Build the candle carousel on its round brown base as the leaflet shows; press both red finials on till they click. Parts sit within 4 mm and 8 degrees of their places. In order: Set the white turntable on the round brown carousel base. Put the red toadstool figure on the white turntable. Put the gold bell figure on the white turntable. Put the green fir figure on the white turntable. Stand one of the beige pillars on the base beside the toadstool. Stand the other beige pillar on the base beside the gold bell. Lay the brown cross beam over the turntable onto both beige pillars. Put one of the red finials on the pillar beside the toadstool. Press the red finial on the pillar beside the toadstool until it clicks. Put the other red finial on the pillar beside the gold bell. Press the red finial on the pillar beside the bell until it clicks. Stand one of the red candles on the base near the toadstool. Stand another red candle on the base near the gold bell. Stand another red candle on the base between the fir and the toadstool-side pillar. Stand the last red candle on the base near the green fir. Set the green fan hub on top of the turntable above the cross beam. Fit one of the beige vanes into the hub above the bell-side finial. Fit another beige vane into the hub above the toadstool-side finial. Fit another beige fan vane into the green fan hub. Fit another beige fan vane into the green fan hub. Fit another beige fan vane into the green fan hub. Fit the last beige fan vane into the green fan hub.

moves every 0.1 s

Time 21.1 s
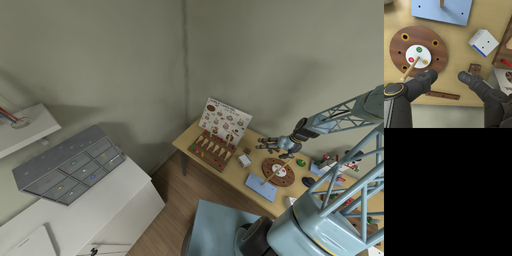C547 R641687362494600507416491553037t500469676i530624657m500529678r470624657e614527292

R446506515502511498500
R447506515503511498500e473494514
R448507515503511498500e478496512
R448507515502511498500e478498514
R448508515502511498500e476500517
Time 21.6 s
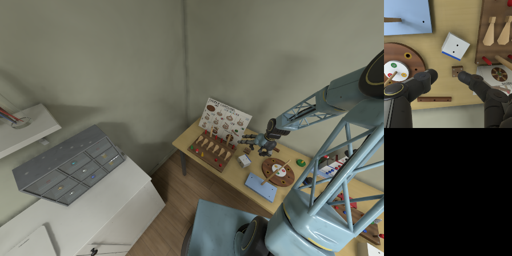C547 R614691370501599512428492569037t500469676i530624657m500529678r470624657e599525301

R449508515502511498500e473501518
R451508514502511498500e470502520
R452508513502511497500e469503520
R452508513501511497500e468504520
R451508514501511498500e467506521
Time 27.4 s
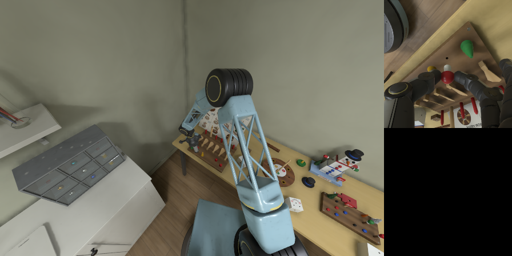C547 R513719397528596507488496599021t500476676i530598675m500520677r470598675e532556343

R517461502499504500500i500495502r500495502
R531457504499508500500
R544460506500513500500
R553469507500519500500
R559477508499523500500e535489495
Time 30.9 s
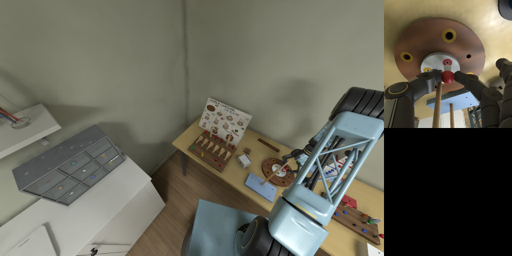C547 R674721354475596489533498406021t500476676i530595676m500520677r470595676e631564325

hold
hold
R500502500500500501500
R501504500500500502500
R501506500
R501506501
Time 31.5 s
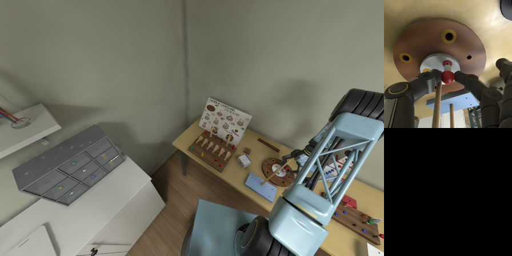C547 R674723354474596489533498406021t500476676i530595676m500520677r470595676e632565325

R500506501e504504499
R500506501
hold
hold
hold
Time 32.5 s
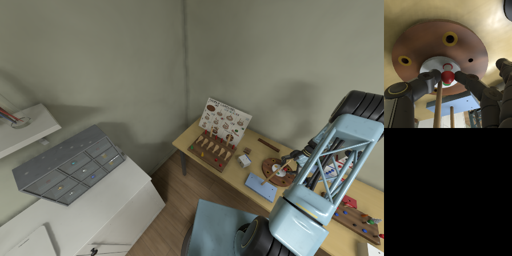C547 R674725355474596489533498406023t500475676i530595676m500522678r470595676e633567325

Rt500499500
Rt500499500m500501500
Rt500496500m500503500
Rt500495500m500504500
Rt500496500i500502499r500502499
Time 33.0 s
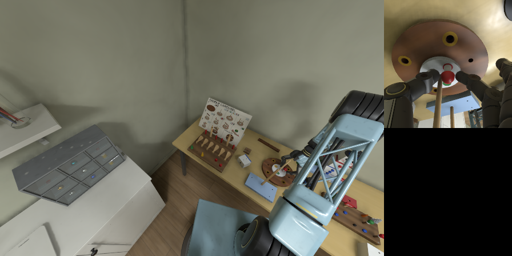C547 R674725355474596489533498406030t500471676i530595676m500525678r470595676e633567325

Rt500498500i500515492m500503500r500515492
R500498500i500520489r500520489
R501492500
R502483500i500514490r500515490
R503468502i500512491r500512491
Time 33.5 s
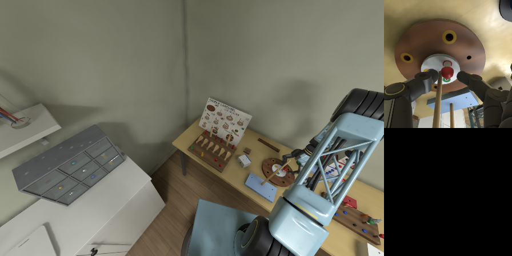C547 R675720355474596489533498406033t500470676i530616664m500527678r470617663e632565324

R504454504i500510492
R500443506r500505495
R494439507
R484441511499499500500
R472448514499498500500e470468489
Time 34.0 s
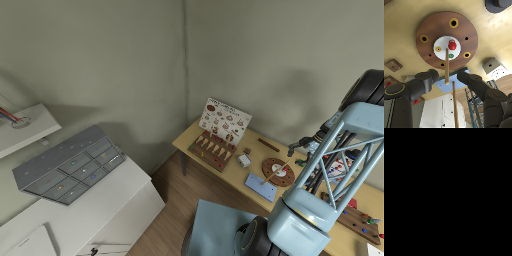C547 R671691359475596489533498406034t500470676i530624657m500527678r470624657e621548318

R458461518499497500500e467471491
R449473519499496499500r500501500
R442486520499496499500
R438495521500495499500
R437504520500495500500
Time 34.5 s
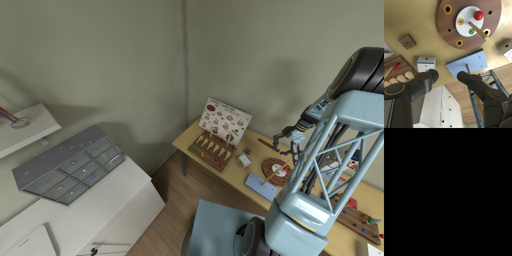C547 R642681369478597487540497409034t500470676i530624657m500527678r470625657e602536316

R438509519500496500500
R438513519500496499500
R438514519500496499500e475499510
R437514518500496499500e476500511
R438513518500495499500
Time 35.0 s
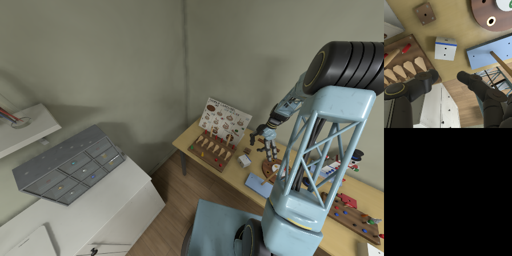C547 R609688379481597485547495412034t500470676i530624657m500527678r470625657e587534321

R437512517500495499500
R437511518500496499500
R437509517500496500500
R437508517500496500500
R436506516501496499500
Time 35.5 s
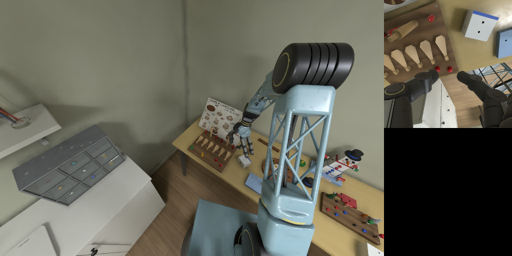C547 R576693387484597483554494416034t500470676i530624657m500527678r470625657e571536328

R435504515501496499500e470504507
R435502514501496499500e471504506
R437502513500496499500e470505506
R437507510500496499500
R439515506
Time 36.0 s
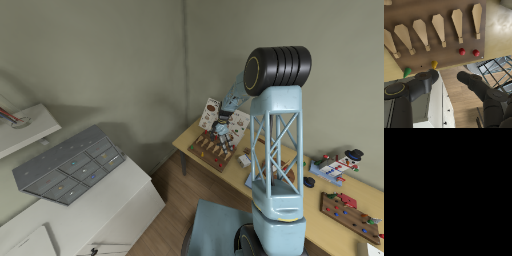C547 R546695393487598482559493420034t500470676i530624657m500527678r470625657e554539332

R447528500501498500500
R457539494
R470542490
R481539489
R491528491
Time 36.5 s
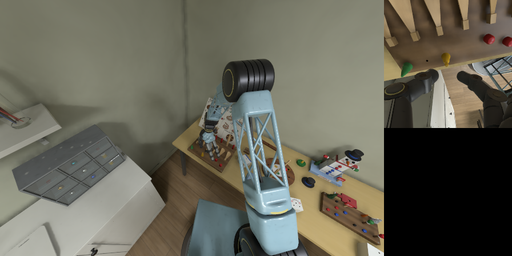C547 R525715390488598482560493421034t500470676i530624657m500527678r470625657e543549340

R496517494
R498507497
hold
hold
hold
R501515501501500501500
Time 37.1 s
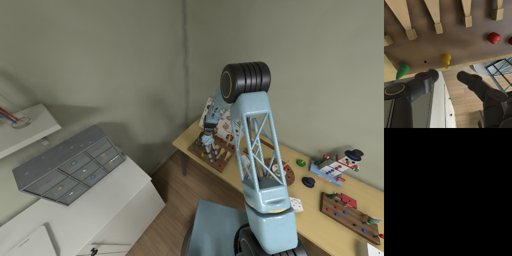C547 R524718389488598482560493421034t500470676i530624657m500527678r470625657e542552342

R501529502501500502500
R502531502
R501522501
R500511499
hold
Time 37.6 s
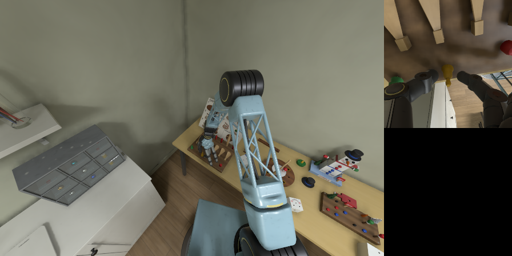C547 R524730390486598483560495421034t500470676i530624657m500527678r470625657e543560349

hold
hold
Rt500502500m500499500
Rt500505500m500495500
hold
Rt500505500m500495500
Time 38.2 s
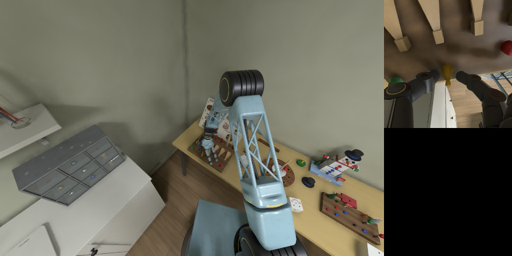C547 R524730389486598483560495420027t500474676i530624657m500524678r470625657e543560349

Rt500505500m500495500
Rt500505500m500495500
Rt500505500m500495500
Rt500505500m500495500
Rt500505500m500495500
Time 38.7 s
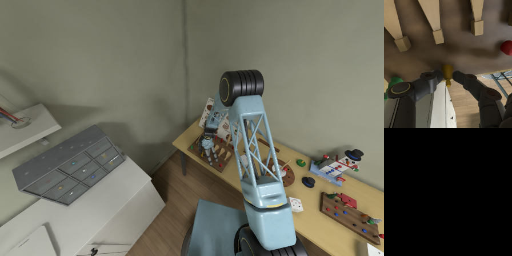C547 R524730389486598483560495420015t500480676i530624657m500518678r470625657e543560349

Rt500502499m500497498
Rt500505498i500495504m500491496r500497503
Rt500508496i500493506m500486494r500493506
R500498500i500493506r500492507
R500490500t500509497i500492506m500486495r500492506e506493496
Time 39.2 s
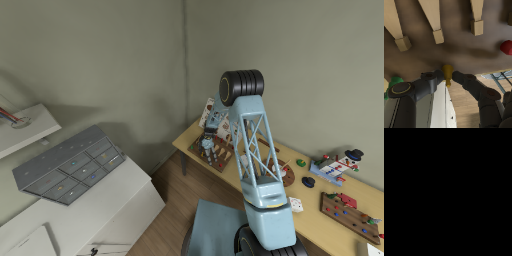C547 R524730389486598483560495420012t500481675i530618663m500517677r470619662e543560348

R501483500i500492506r500492506e506488492
R501486500i500492506r500492506e503490493
Ri500492505r500492505e500496497
Ri500492505r500492505
R500500500i500492505
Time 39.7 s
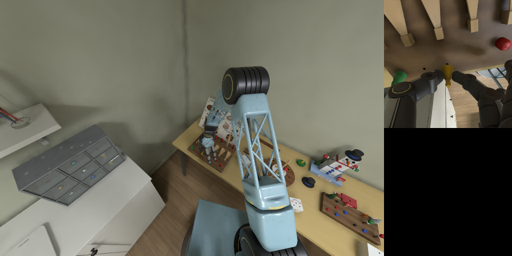C547 R524725389486598483560495420012t500481676i530606671m500516678r470606671e545556346

R501498500i500492505r500494504
R503493502i500493504r500494503
R508487503500499500500i500496502
R521481502500498500500
R537480499500496500500i500499500r500497501
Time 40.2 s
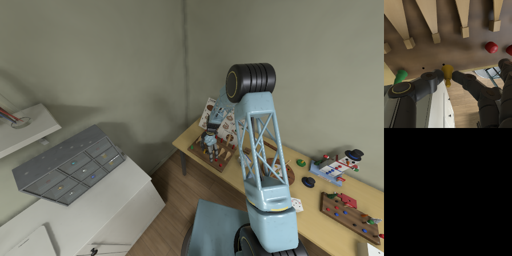C547 R528720390487598483562495421012t500481676i530599675m500516678r470600674e547553344

R552483495500491501500i500498500r500496502
R560488491500485501500
R564492489500480500500i500497501r500497501
R564494488500478499500
R564495487499476499500e533495494
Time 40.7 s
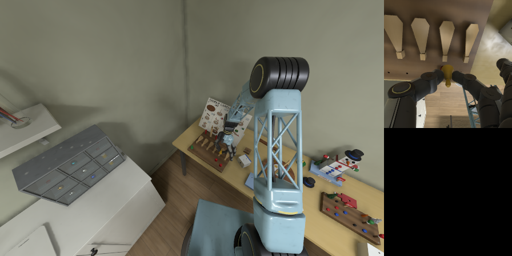C547 R559714386491598481581496442012t500481676i530596676m500516678r470595676e564547340

R565495488499475499500
R565495489500475499500
R564495488500476499500
R564495488500476499500
R565495487500476500500e533497489
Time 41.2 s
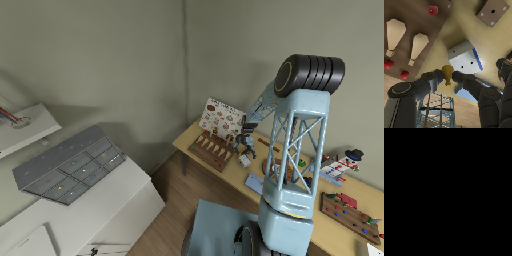C547 R597711379502598479599496488012t500481676i530595676m500516678r470595676e581545335

R564495487500476500500e534497487
R564495487500476499500e532497487
R564496487500476499500e531498486
R564497487500476499500e531499486
R564500487500476499500e532502486
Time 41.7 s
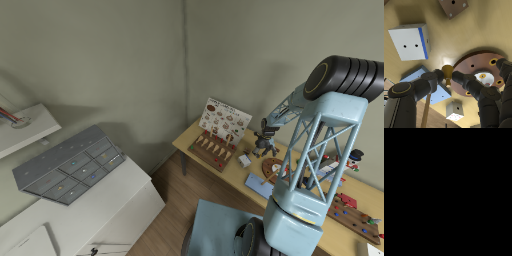C547 R628710373510598482596496527012t500481676i530595676m500516678r470595676e599544328

R564502487500477499500
R562509485500480500500
R559515484501485500500
R547523485501491499500
R533525489500495499500
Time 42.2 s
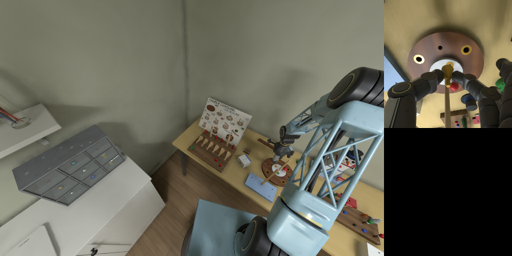C547 R658716366515598486583496556012t500481676i530595676m500516678r470595676e617550323

R517522493500498499500
R508516496
R502508498
hold
hold
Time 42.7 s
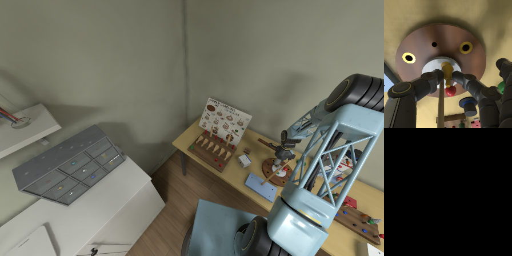C547 R664723363516598487581495558012t500481676i530595676m500516678r470595676e621555325

hold
R499500500
R499502499499500501500
hold
R499502499
R499503500
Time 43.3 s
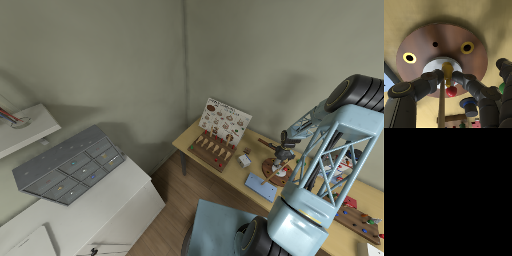C547 R663724363515598486581496558012t500481676i530595676m500516678r470595676e621555325

R499506500
R500507500
R500506500
R500503499
hold
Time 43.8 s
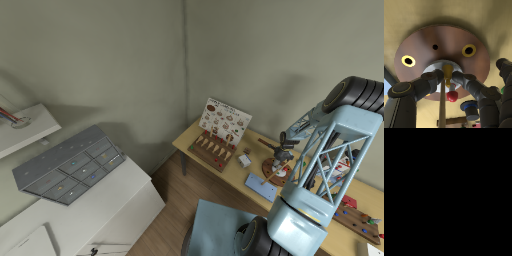C547 R663726363515598486581496558012t500481676i530595676m500516678r470595676e622557326

hold
R500500500
Rt500507497m500490496
Rt500502499m500496499
Rt500499500m500501500
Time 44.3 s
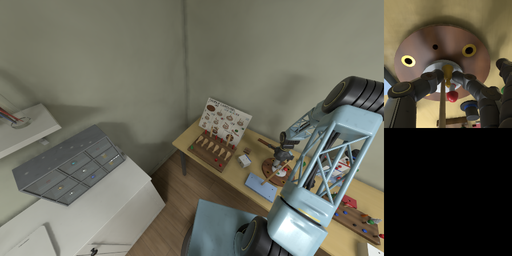C547 R663726363515598486581496558013t500481676i530595676m500517678r470595676e622557327

hold
Rt500499500m500501500
Rt500499500m500501500
Rt500497500m500503500
Rt500493500i500510495m500507500r500510495
Rt500494500i500519489m500506500r500519489
